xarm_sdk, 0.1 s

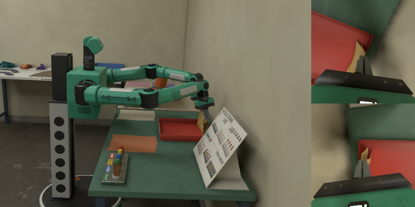R 809 -189 139, 24 0 -97, -95 -18 -24, 2. L 809 22 139, 23 -1 -97, 96 18 23, 2. Base. Camera 433 -2031 713, 3 97 -26, 100 -2 5
right.set_servo_cartesian([808.8, -189.0, 139.1, -166.1, -2.7, -79.8])
right.set_gripper_position(19)
left.set_servo_cartesian([809.0, 22.3, 138.5, 166.7, 2.8, 100.1])
left.set_gripper_position(18)
base.move(0.0, 0.0, 0.0)

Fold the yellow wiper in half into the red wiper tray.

right.set_servo_cartesian([798.7, -189.7, 129.6, -165.7, -2.6, -79.8])
right.set_gripper_position(12)
left.set_servo_cartesian([798.3, 21.6, 129.4, 165.7, 3.0, 100.0])
left.set_gripper_position(0)
base.move(0.0, 0.1, 0.0)
